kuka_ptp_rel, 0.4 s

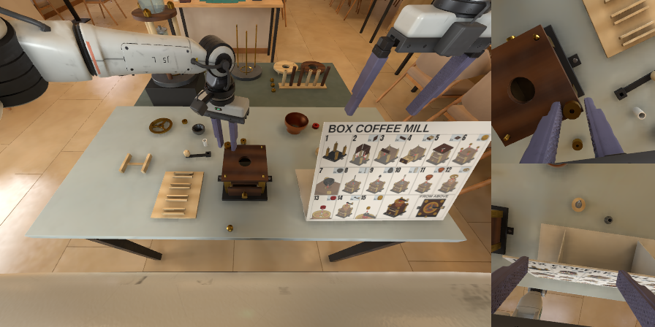R joints 121 53 -103 94 -71 100 -139, 461 -299 302, 0 0 -100, 0 -100 0, 128. L joints 100 14 -110 76 -76 76 41, 516 58 123, -1 0 -100, 31 95 0, 33. Torso joints 400. Base. Head 0 54. Camera 143 0 539, 58 0 -81, 0 -100 0

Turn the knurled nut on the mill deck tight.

L: PTP_REL {A1 2.36, A2 -0.95, A3 -3.73, A4 0.07, A5 3.28, A6 -2.48, A7 47.56}
